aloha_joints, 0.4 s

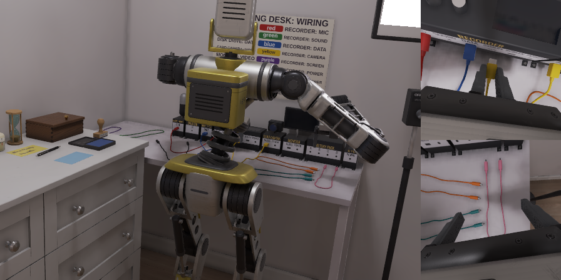R joints -9 58 6 132 52 -81 23, 384 -321 882, 46 8 -88, 17 -99 0, 110. L joints 85 24 -114 83 61 -53 74, 562 113 794, 43 -1 -90, -2 -100 0, 18. Torso joints 391. Base. Camera -1416 -510 1346, 90 35 -26, 38 -92 8
[1.485, 0.425, -1.997, 1.450, 1.064, -0.919, 1.293, 0.16, -0.151, 1.015, 0.103, 2.298, 0.911, -1.422, 0.395, 1.00, 0.391, 0.000, 0.000, 0.000]

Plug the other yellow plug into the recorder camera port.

[1.484, 0.426, -1.995, 1.432, 1.077, -0.914, 1.269, 0.00, -0.151, 1.015, 0.103, 2.299, 0.912, -1.423, 0.395, 1.00, 0.391, 0.000, 0.000, 0.000]
